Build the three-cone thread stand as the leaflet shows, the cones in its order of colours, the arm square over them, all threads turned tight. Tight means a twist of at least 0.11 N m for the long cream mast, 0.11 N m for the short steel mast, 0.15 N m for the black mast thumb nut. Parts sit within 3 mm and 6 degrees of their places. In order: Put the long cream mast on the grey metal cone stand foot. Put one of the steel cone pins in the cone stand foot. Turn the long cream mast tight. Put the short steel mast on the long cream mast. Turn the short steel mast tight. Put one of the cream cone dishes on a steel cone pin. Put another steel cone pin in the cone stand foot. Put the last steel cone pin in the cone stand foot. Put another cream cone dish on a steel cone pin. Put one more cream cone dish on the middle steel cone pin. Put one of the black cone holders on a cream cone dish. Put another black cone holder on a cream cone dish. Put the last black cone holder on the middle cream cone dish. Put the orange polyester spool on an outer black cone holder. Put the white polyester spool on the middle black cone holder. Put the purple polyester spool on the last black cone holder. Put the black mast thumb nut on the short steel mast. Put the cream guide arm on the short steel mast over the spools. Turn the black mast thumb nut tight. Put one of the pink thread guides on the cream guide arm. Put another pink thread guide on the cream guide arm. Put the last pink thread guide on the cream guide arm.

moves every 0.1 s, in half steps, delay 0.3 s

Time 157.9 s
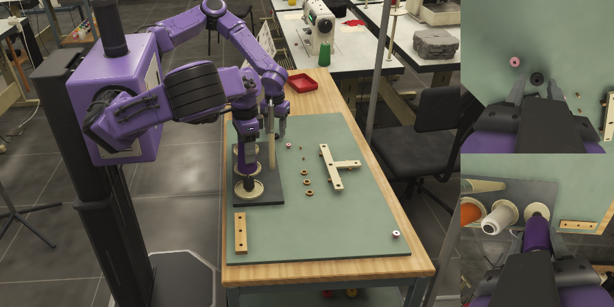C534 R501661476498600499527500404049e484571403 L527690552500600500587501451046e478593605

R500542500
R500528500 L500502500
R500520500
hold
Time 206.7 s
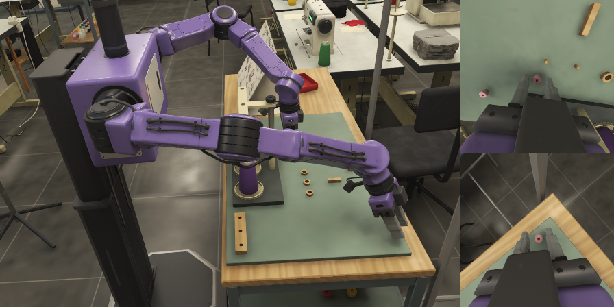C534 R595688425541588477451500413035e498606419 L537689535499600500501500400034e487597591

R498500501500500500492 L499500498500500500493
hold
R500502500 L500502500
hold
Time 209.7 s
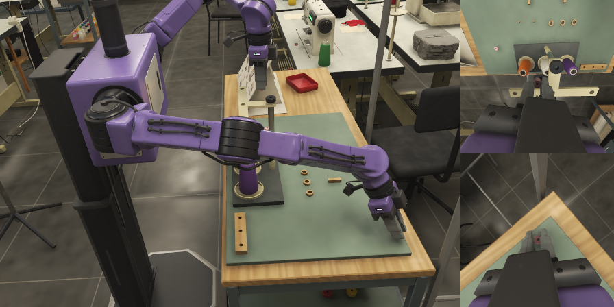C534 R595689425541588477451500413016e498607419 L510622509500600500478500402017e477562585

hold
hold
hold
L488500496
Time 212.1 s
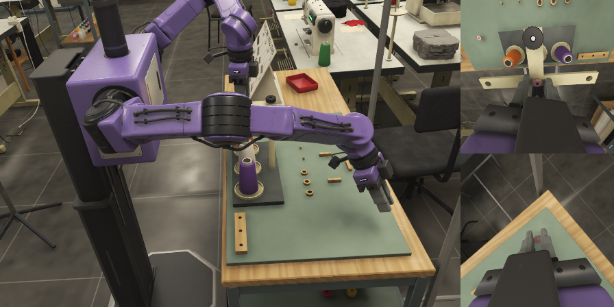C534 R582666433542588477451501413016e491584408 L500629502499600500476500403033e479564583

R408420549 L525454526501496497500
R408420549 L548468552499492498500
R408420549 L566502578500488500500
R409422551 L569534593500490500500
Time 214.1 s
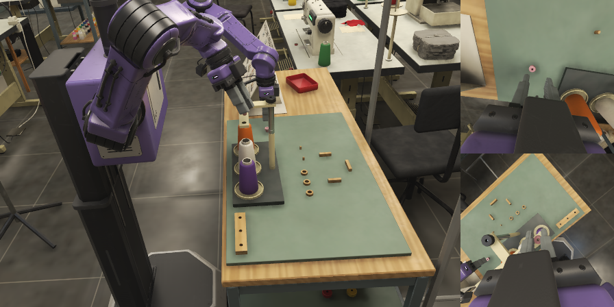C534 R503622475541588477451500413016e464546410 L520680564500600499500499400033e465590617

hold
L499500498
hold
R500502500 L500502500
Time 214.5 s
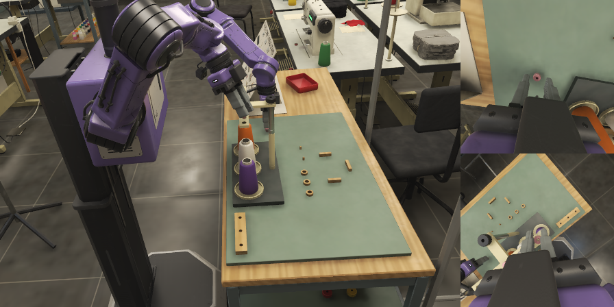C534 R502622475541588477451500413016e464546410 L520685565500600500501500400033e466592616

R500508500 L500512500
R498516501 L500524500
R498520501 L500530500
R498518501 L500526500500498500494
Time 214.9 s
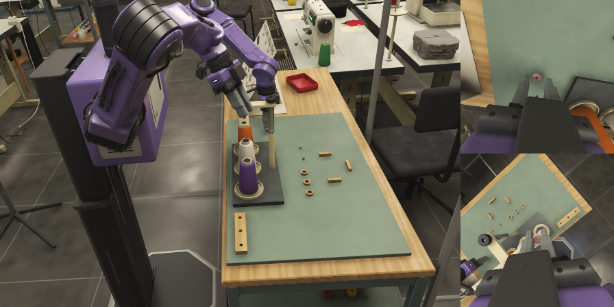C534 R502623475541588477451500413016e464546410 L520686565500600500501500400033e466592616

R500516500 L500516500
R499512498
R499508498
L500502500
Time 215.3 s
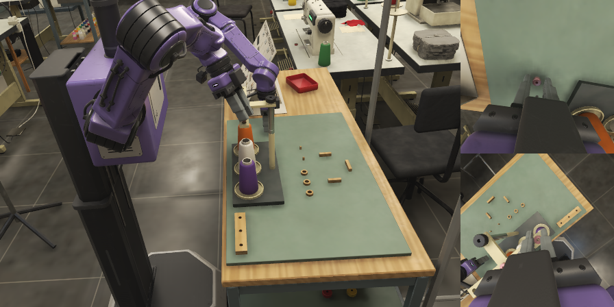C534 R502626475541588477451500413016e466547410 L520691565500600500502500400027e468594615

L500502500500502500473
hold
hold
hold
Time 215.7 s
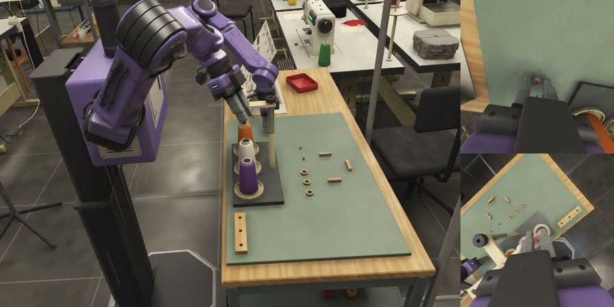C534 R502626475541588477451501413016e466547410 L520691565500600500502500400016e468594615

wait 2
R502490499
R502474499
R502472499
R500482500
hold
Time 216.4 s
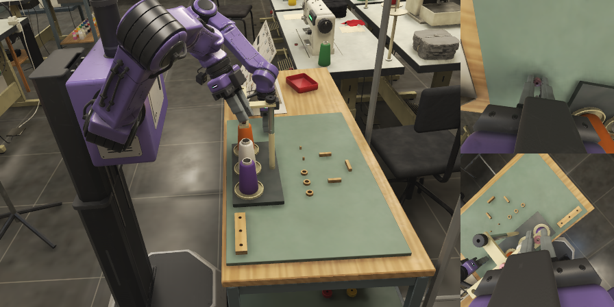C534 R502625475541588477451500413016e465547410 L520691565500600500501500400016e468594615

hold
hold
R499510498
R497518499
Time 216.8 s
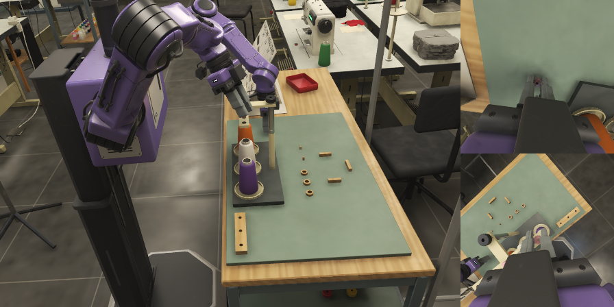C534 R502622475541588477451500413016e464546410 L520691565500600500501500400016e468594615

R497520499
R498516501
R500514500501498502500
R499514498
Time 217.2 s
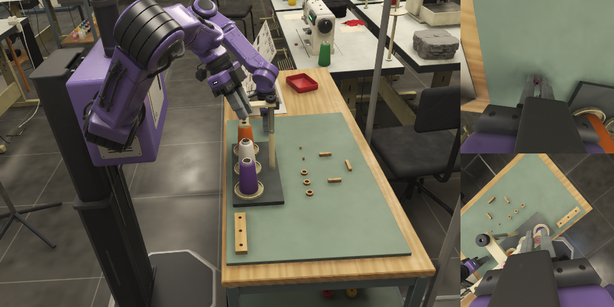C534 R502625475541588477451500413016e465547410 L520691565500600500501500400016e468594615

hold
hold
hold
R499502498
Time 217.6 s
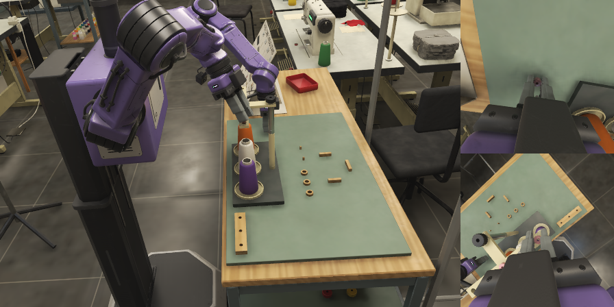C534 R502626475541589478452501413016e466547410 L520691565500600500501500400016e468594615

R499498498
R499496498
hold
R500496500
hold
R500498500
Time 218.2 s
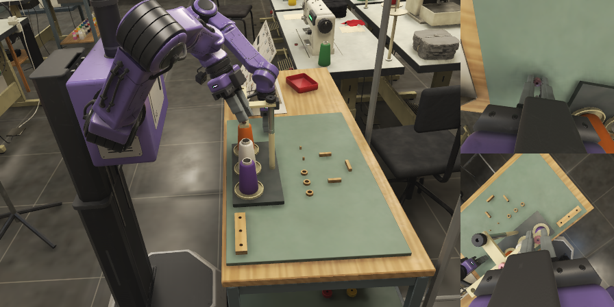C534 R502626475540589478451500413016e466547410 L520691565500600500501500400016e468594615

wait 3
R500502500
R500504500
R500506500
R500506500
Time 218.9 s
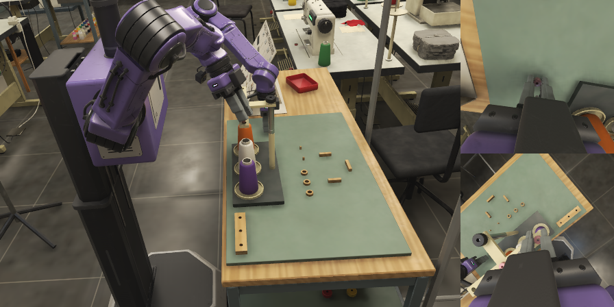C534 R502625475540589478451500413016e465547410 L520691565500600500501500400016e468594615

R498508501
hold
hold
R500506500
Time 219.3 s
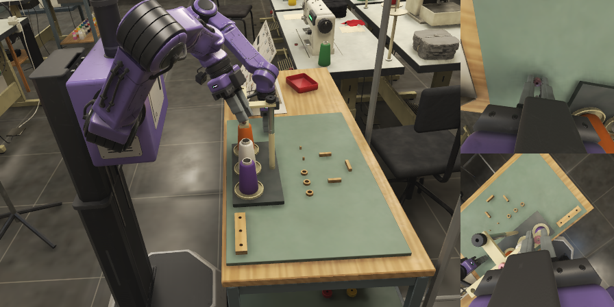C534 R502626475540589478451500413016e466547410 L520691565500600500501500400016e468594615

hold
hold
R500504500
hold
hold
R498504501
R498506501
hold
hold
R500502500
R500498500
R500496500
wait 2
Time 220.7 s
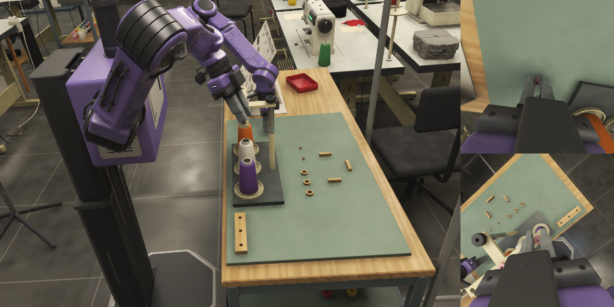C534 R502626475541589478452500413016e466547410 L520691565500600500501500400016e468594615

hold
hold
hold
R500502500
R500504500
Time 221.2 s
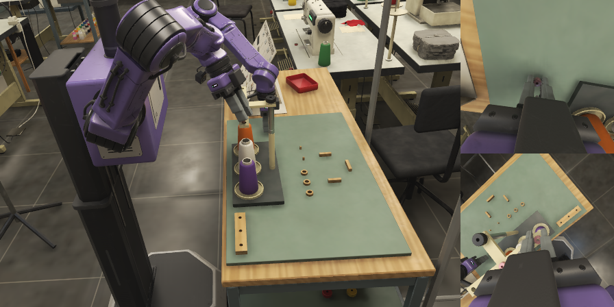C534 R502625475540589478451500413016e466547410 L520691565500600500501500400016e468594615

R500508500
R500508500
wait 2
R500502500
R500496500
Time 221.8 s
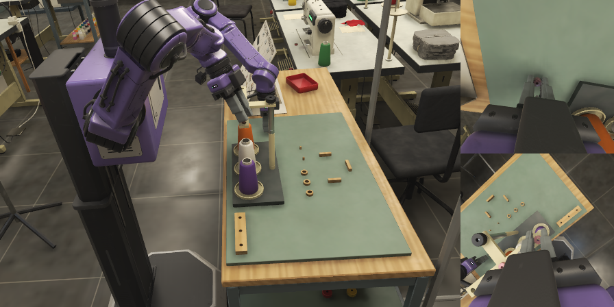C534 R502626475541589478451500413016e466547410 L520691565500600500501500400016e468594615

R502494499
hold
hold
hold
hold
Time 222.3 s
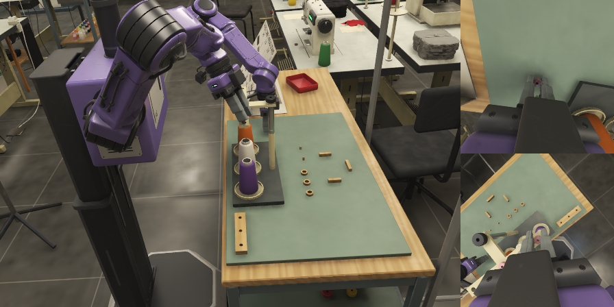C534 R502625475540589478451500413016e465547410 L520691565500600500501500400016e468594615

R500502500
R500504500
R500506500
R500508500
R500508500
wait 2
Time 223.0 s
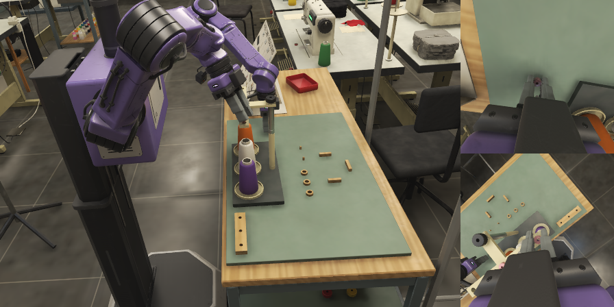C534 R502626475540589478452500413016e466547410 L520691565500600500501500400016e468594615

hold
R500504500 L500480500
R500506500 L500456500
R499508498 L501420497
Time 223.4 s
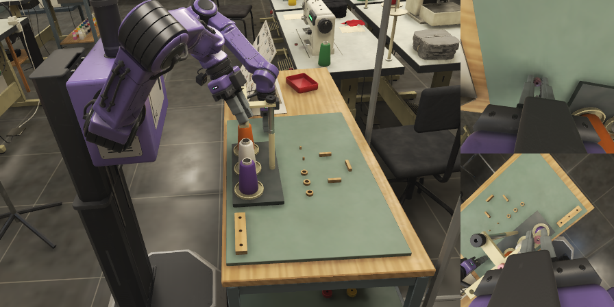C534 R502627475540589478451500413016e466548410 L520691565500600500501500400016e468594615

R499504498500500500516 L499398491
L496382481
L496380469
L496382459
